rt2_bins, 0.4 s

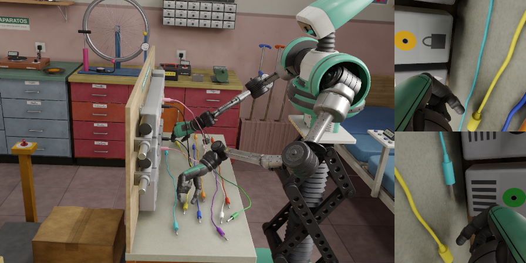R 543 -312 851, 16 -66 -73, 97 24 0, 16, tips 15 25 124, 15 69 125, 7 43 74, -10 40 66, -21 39 60. L 508 242 850, 9 68 -73, -99 13 0, 16, tips 15 -25 124, 15 -68 126, 6 -44 74, -10 -40 66, -22 -39 60. Base. Camera 561 1454 1590, -6 -93 -36, -100 4 6

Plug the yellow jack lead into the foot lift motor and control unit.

0 129 128 115 129 129 133 227 128 131 128 128 125 128 128 128 128 128 128 128 128 128 128 130 128 114 128 130 128 236 128 124 128 129 134 128 128 128 128 128 128 128 128 128 128 128 128 128
